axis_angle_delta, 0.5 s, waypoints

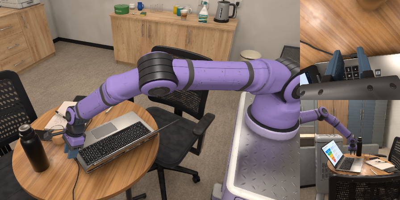R 972 262 63, 18 30 -93, 88 -48 2, 29. Camera 405 725 805, 32 -75 -58, -92 -39 0

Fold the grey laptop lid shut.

position: -6.3 -0.4 10.0; rotation: -0.37 -0.19 0.91 5.3; gripper: 2.1
